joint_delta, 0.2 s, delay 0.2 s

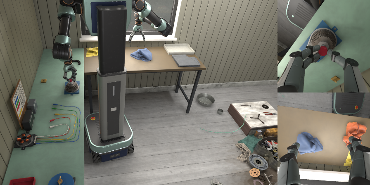R joints -13 52 122 51 -98 -65, 351 -379 271, 0 0 -100, 0 100 0, 126, tips 0 -75 146, 12 74 147, -12 74 147. L joints -59 16 125 9 -65 -50, 96 284 105, 1 1 -100, -50 87 0, 17, tips 0 17 145, 12 -17 146, -12 -16 147. Torso joints 821. Base. Camera -1403 370 1123, 72 -34 -61, -37 -93 8

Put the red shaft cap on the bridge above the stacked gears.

Ri500500500m500500500 L499492494497505494485t500488495i500509496m500509496 B500500500
